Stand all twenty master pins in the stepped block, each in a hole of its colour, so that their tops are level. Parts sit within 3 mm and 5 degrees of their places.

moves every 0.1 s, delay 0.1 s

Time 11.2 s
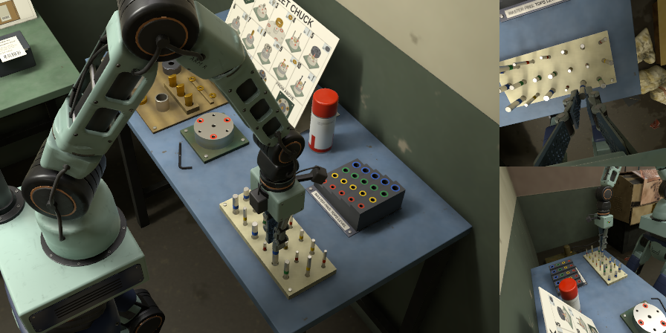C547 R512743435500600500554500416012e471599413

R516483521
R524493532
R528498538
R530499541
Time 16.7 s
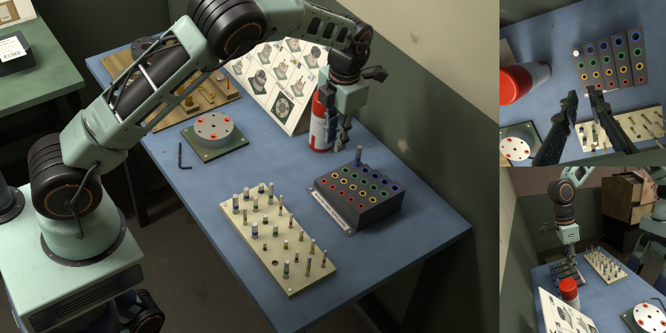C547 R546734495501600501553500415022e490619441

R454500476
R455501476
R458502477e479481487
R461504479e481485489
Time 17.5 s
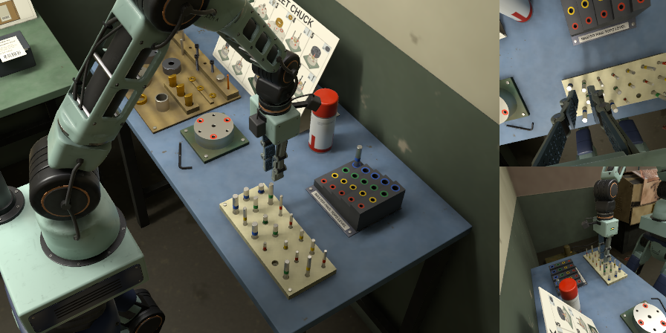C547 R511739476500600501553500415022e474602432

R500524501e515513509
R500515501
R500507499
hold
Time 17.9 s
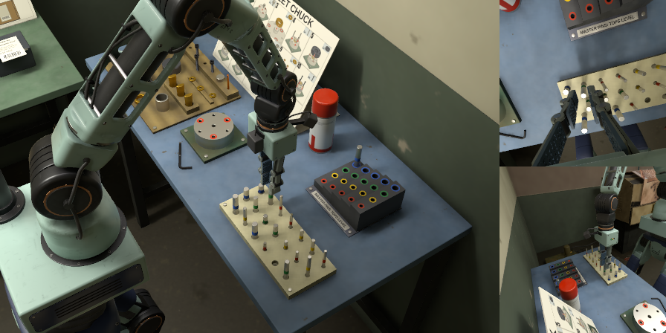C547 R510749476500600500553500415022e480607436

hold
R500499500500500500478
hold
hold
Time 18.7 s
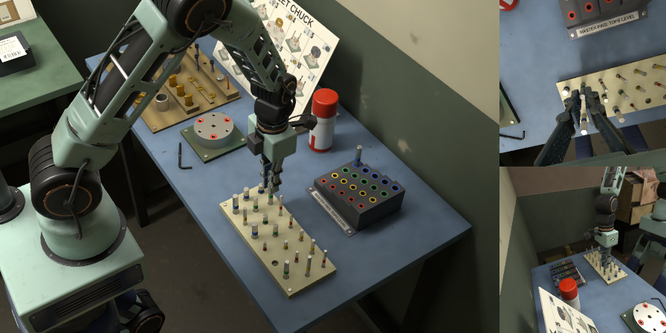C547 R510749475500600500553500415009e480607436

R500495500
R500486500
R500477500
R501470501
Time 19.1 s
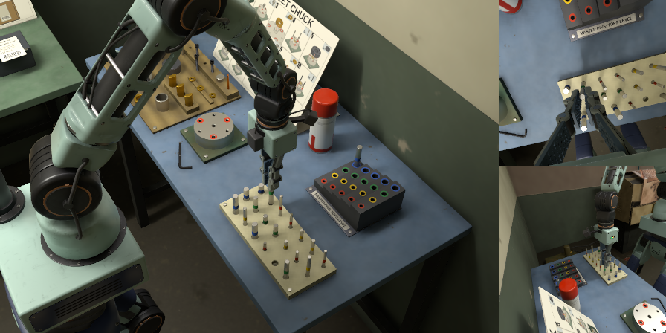C547 R510745475500600500553500415009e478606435

R510474505
R522485512
R535495518
R542500522
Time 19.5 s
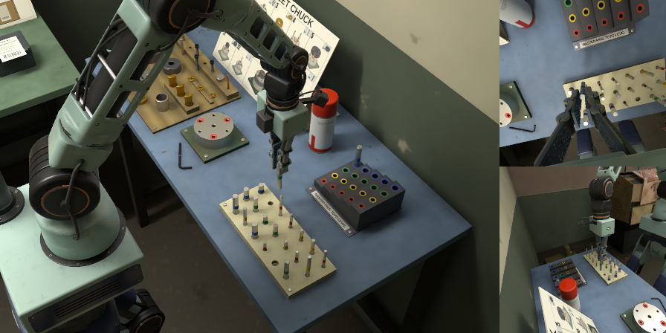C547 R517736479499600500553501415009e475603432

R546501524
R546503524
R546504524
R546505524
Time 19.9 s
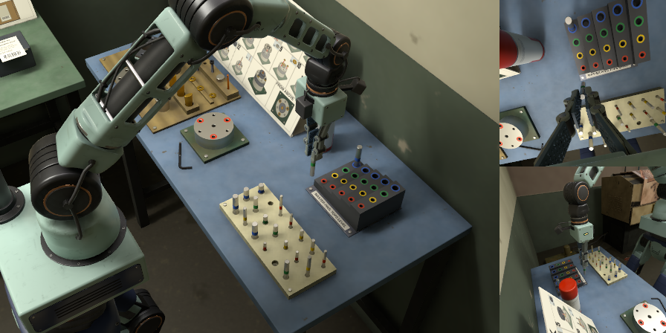C547 R537737490499600500553501415009e487614438

R541506521e522532513
R536508518e519531512
R525510513e512523509
R513511507e507514506
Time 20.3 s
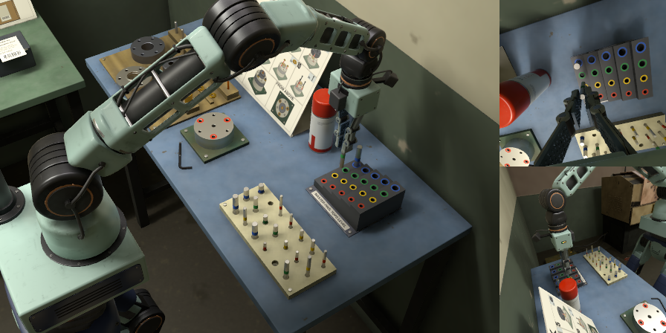C547 R554740499499600500553501415009e497628444

R504508502e503506502
hold
hold
hold
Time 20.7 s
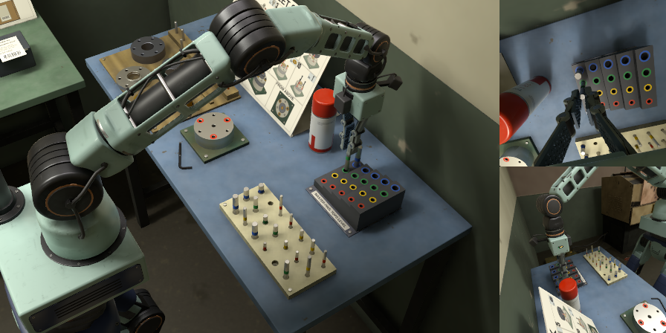C547 R556743500500600500553500415009e499633446

R499500500
R499502500
R500504500
R500505500
R500505500
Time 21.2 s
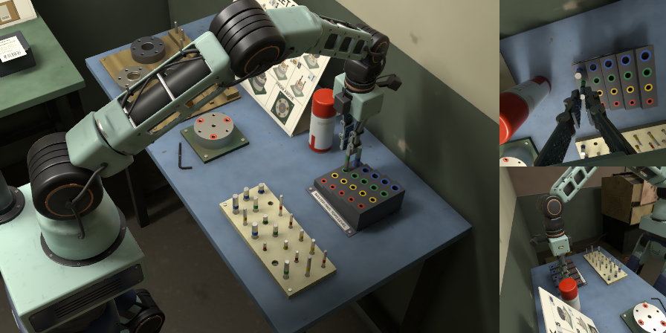C547 R555743500500600500553500415009e499633446

R500505500
R500506500
R500506500
R500505500
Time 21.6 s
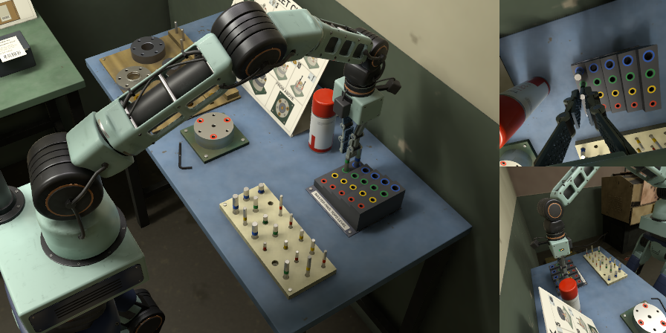C547 R555746500500600500553500415009e500634447

R500505500
R500505500
R500503500
hold
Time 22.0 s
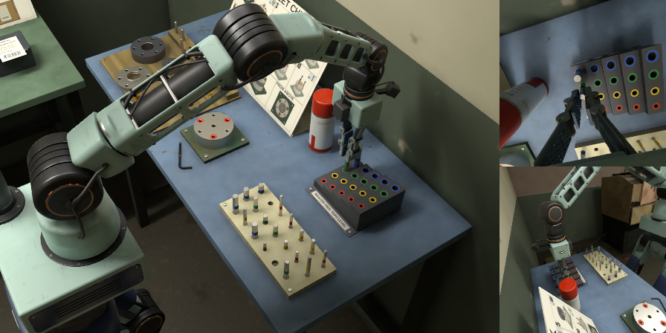C547 R555748500500600500553500415009e500635447

hold
R500501500500500500512
hold
hold
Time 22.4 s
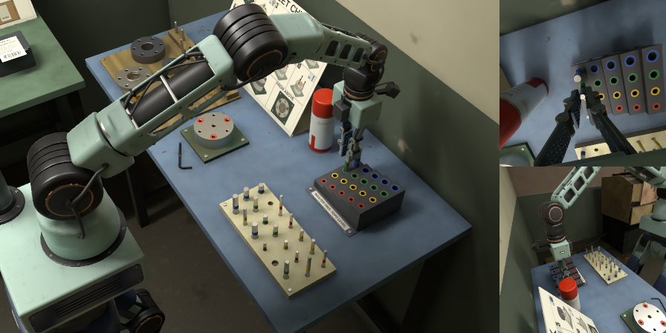C547 R555748500500600500553500415015e500635447

hold
R500498500
R500491500
R500482499
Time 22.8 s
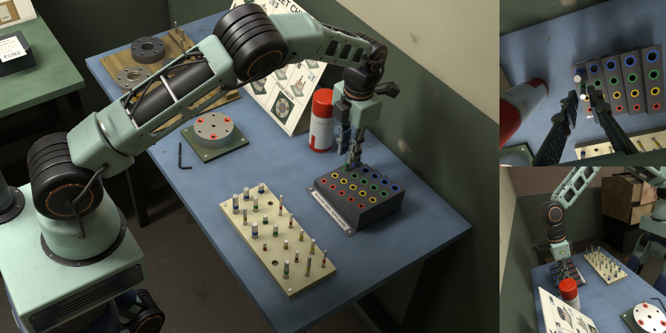C547 R555748500500600500553500415021e500635447

R499472496
R496469490
R490476477
R486485464
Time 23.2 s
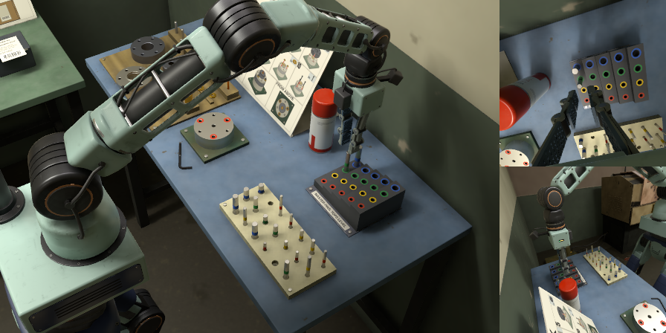C547 R554736496500600501553500415021e497628444

R483492455
R482496452
R482499451499500500500
R482500453
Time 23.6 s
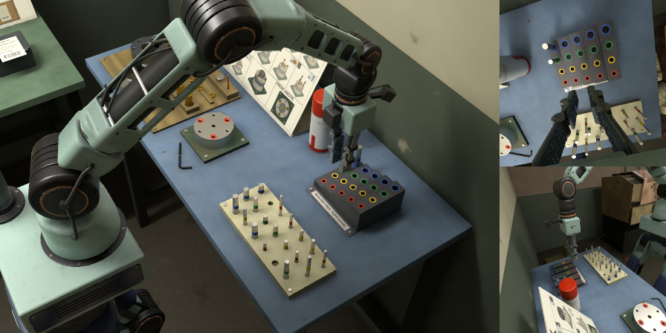C547 R547733476500600501553500415021e490616432

R482501453e486483473
R482501452
R482500451
R482500452
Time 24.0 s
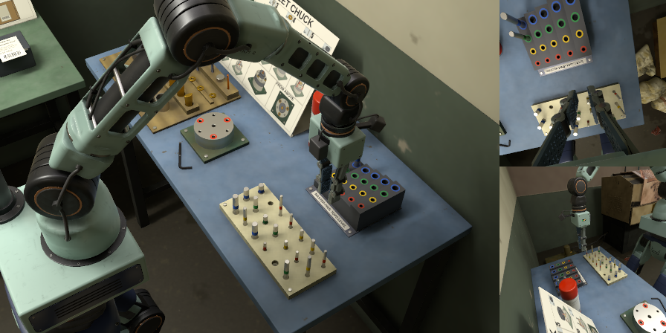C547 R538734455500600500553500415021e483607421

R482502453
R483506454
R485511459
R488518468
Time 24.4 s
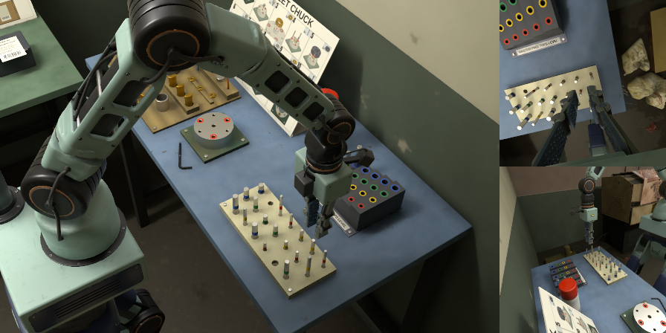C547 R531735435500600501553500415021e476602412

R493526482
R498529494
R500524500
R500516500
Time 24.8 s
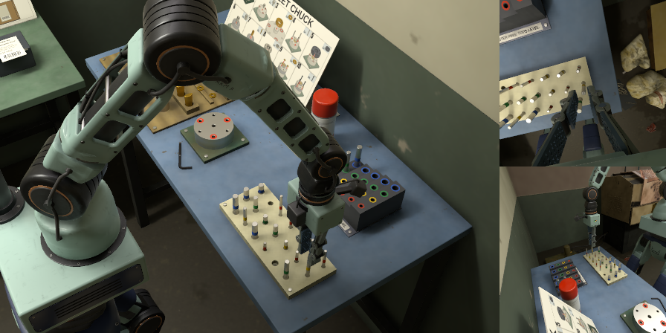C547 R528746428500600500553501415021e480605408

R500507500
hold
hold
R500499500500500500479
hold
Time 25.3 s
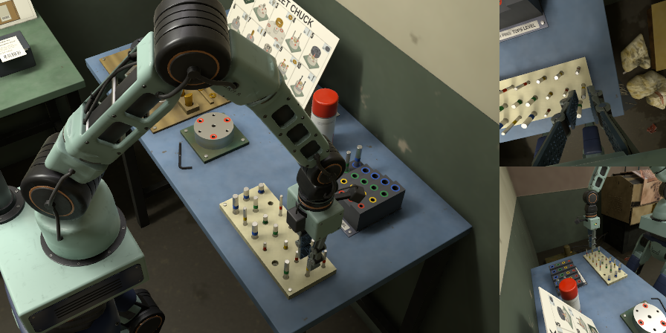C547 R528749428500600500553500415021e483607409

R500500500
hold
hold
hold
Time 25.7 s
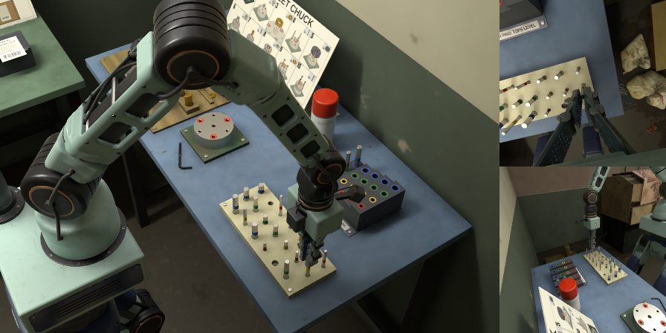C547 R528749428500600500553500415007e482607409

R500498500
R500490500
R500479501
R501468505
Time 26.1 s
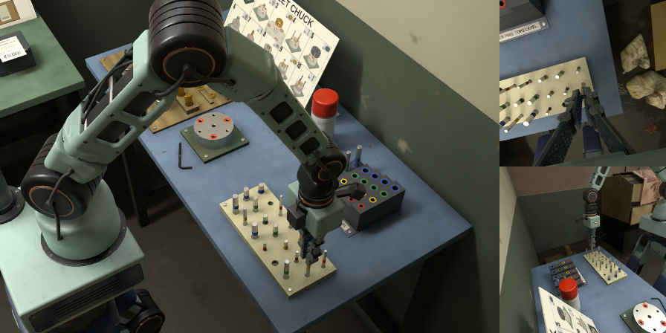C547 R528746428500600500553500415006e481606409

R504463512
R509471527
R513483541
R515494550
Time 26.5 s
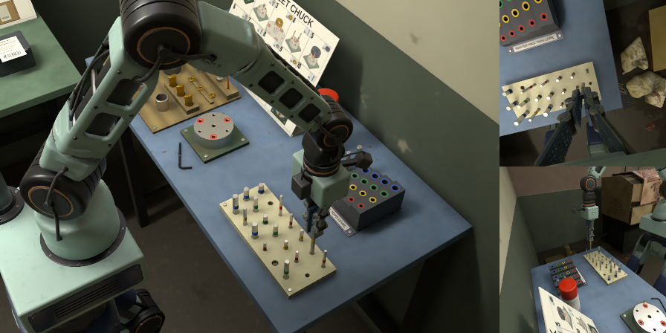C547 R531733436500600500553500415006e474601411

R516501553e519513519
R516505553
R516506553
R516506553
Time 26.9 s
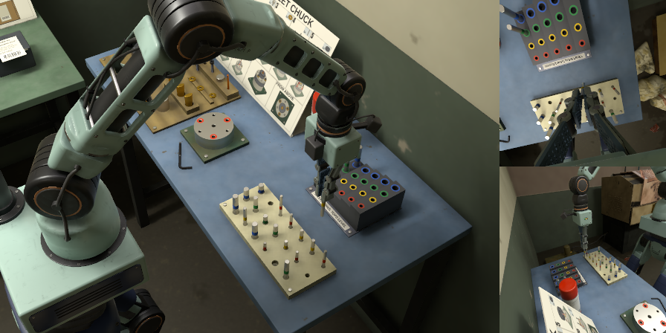C547 R538733459499600500553500415006e481606420

R516507552
R516508552
R515510550
R513512543
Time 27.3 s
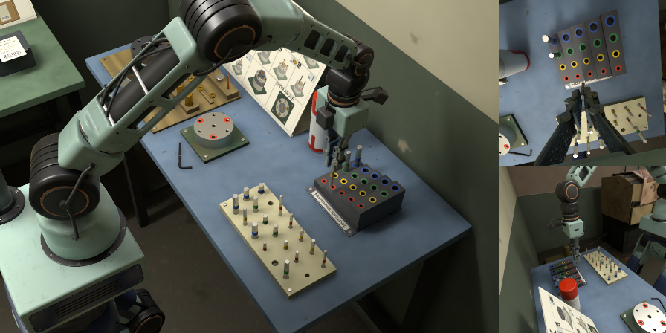C547 R545736482499600499553500415006e490616433

R511513534
R506514521
R502513509
R501507501
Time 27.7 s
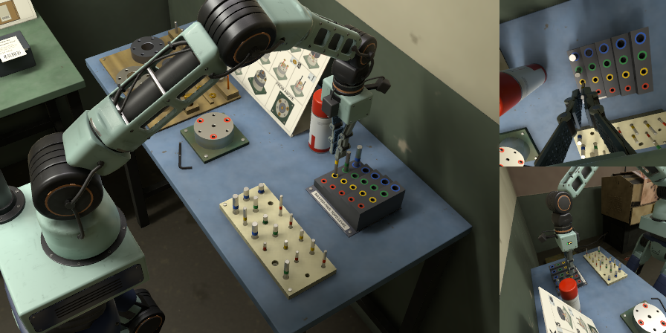C547 R549742495500600499553500415006e495626443

hold
R500500499
hold
hold
R499502500
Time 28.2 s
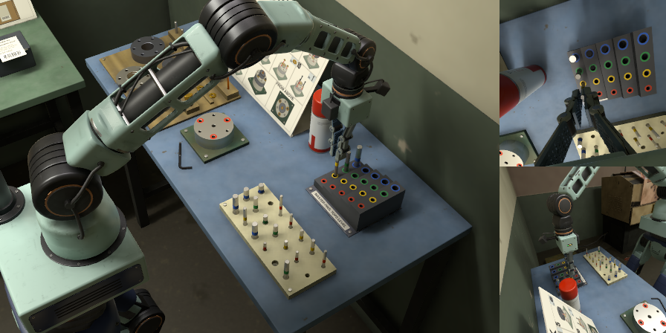C547 R549743495500600500553500415006e496626444

R499503500
R500504501
R500505500
R500505500
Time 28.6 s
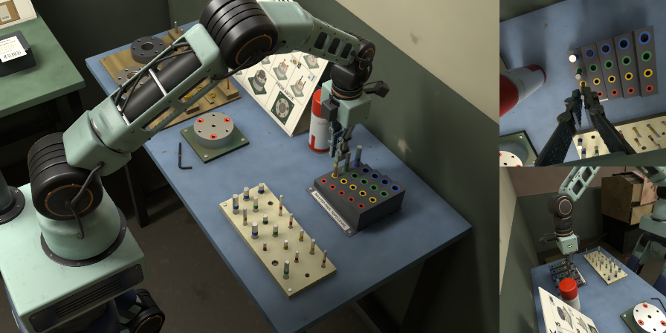C547 R549745495500600500553500415006e496627444

R500505500
R500505500
R500505500
R500504500
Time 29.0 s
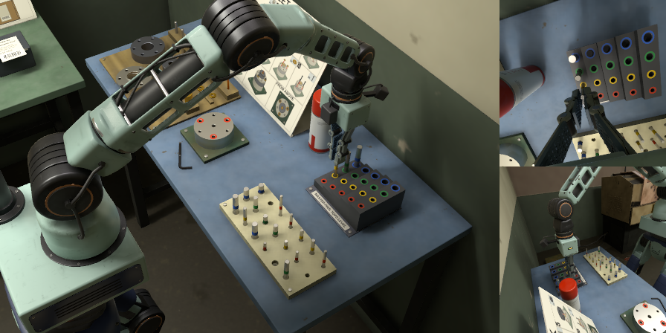C547 R549747495500600500553500415006e497628444

R500504500
hold
hold
R500501500500500500515
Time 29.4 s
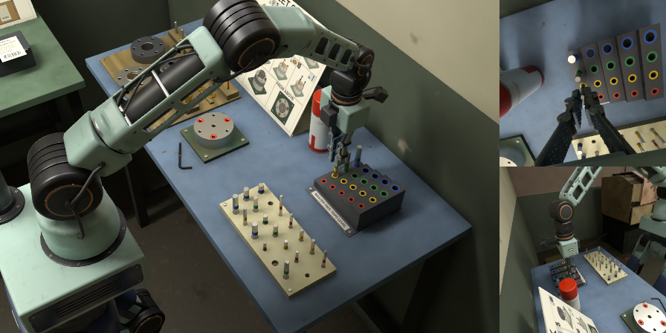C547 R549748495500600500553500415006e497629445

hold
hold
hold
R500498500
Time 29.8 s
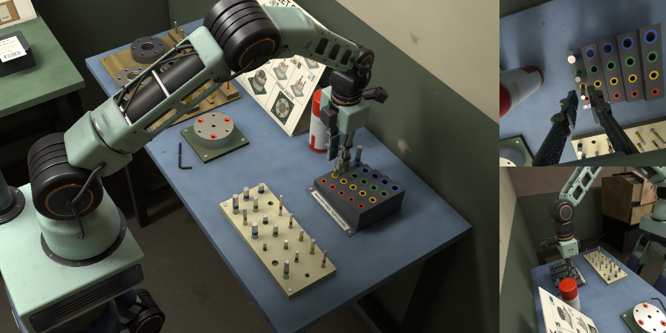C547 R549748495500600500553500415022e497629445

R500490500
R499481500e497491493
R496474497
R492474492
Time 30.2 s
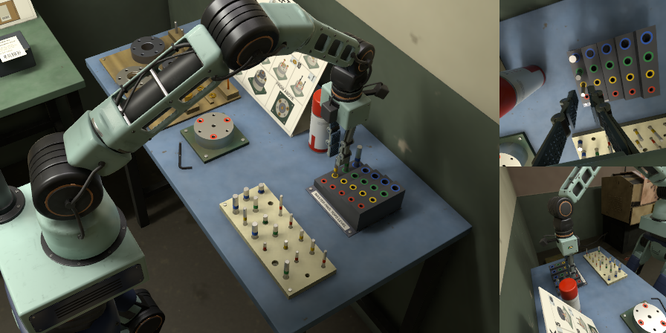C547 R549744495500600500553500415022e496627443

R481480483
R469489475
R463495469
R461498467
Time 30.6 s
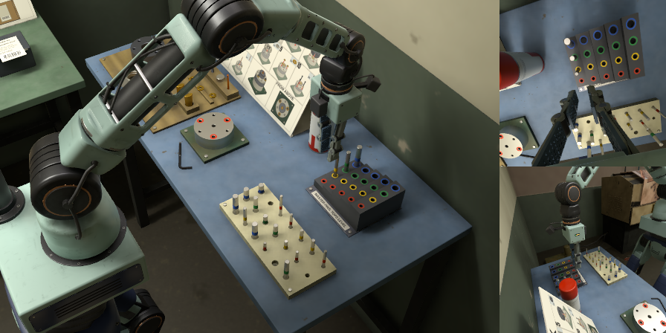C547 R540736488501600500553500415022e489616437

R460500466
R461502467
R466508471
R474514478
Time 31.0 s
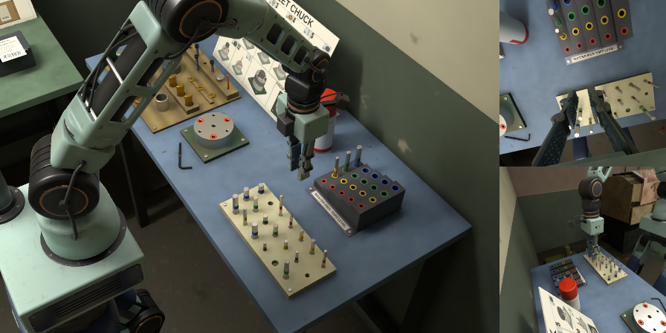C547 R523736473501600501553500415022e478604430

R486523488
R495529496
R499525499
R500516500
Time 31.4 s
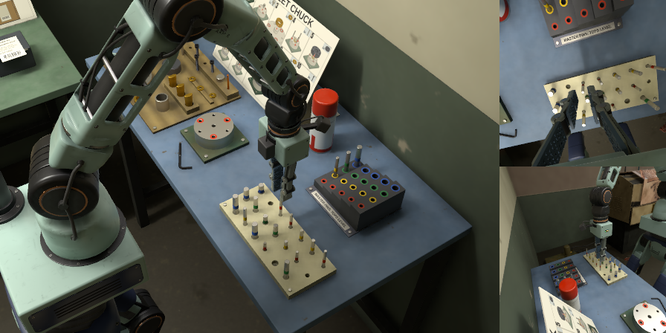C547 R516745467500600500553500415022e479605430

R500507500
hold
hold
hold
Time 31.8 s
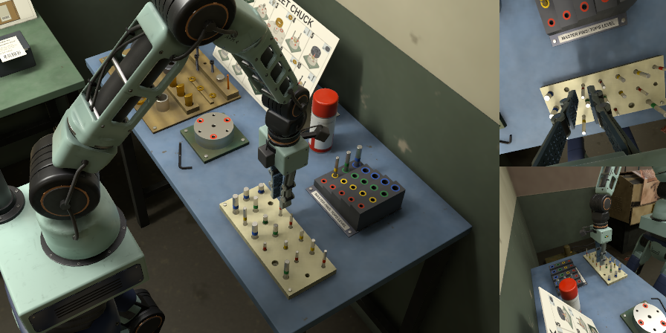C547 R516749467500600500553500415022e481607432

hold
R500500500500500500478
hold
hold
hold
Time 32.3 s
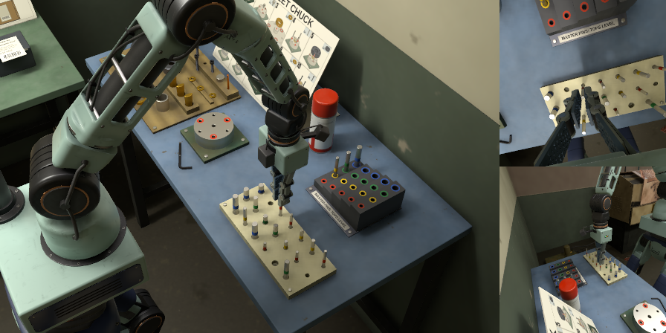C547 R516749467500600500553500415006e481607432

hold
hold
hold
R500494500
